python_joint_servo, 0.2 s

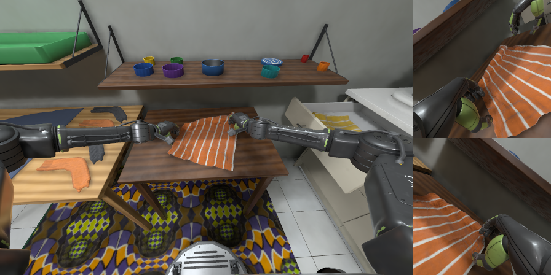R joints 82 42 -102 91 18 -36 81, 648 -158 856, 40 10 -91, 89 20 41, 45, tips 15 17 124, 21 76 125, 4 77 125, -12 78 121, -28 80 109. L joints 94 42 -117 97 35 -29 71, 595 145 842, 24 -9 -97, -88 39 -25, 45, tips 15 -17 124, 21 -77 125, 4 -77 125, -13 -78 122, -28 -80 109. Torso joints 363. Base. Head -2 45. Camera 105 -3 1334, 70 -2 -71, -3 -100 0
right.servo_j([1.429, 0.732, -1.783, 1.585, 0.318, -0.623, 1.411])
right.gripper.move(0.045)
right.move_thumb(0.015, 0.017, 0.124)
right.move_index(0.021, 0.076, 0.125)
right.move_middle(0.004, 0.077, 0.125)
right.move_ring(-0.012, 0.078, 0.121)
right.move_little(-0.028, 0.080, 0.109)
left.servo_j([1.637, 0.741, -2.044, 1.691, 0.605, -0.509, 1.232])
left.gripper.move(0.045)
left.move_thumb(0.015, -0.017, 0.124)
left.move_index(0.021, -0.077, 0.125)
left.move_middle(0.004, -0.077, 0.125)
left.move_ring(-0.013, -0.078, 0.122)
left.move_little(-0.028, -0.080, 0.109)
torso.move(0.363)
base.move(0.000, 0.000, 0.000)
head.move(-0.034, 0.786)

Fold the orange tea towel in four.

right.servo_j([1.477, 0.755, -1.828, 1.736, 0.429, -0.778, 1.405])
right.gripper.move(0.046)
right.move_thumb(0.015, 0.016, 0.124)
right.move_index(0.021, 0.077, 0.125)
right.move_middle(0.005, 0.078, 0.125)
left.servo_j([1.740, 0.707, -2.190, 1.635, 0.829, -0.357, 1.054])
left.gripper.move(0.046)
left.move_thumb(0.015, -0.016, 0.124)
left.move_index(0.021, -0.076, 0.125)
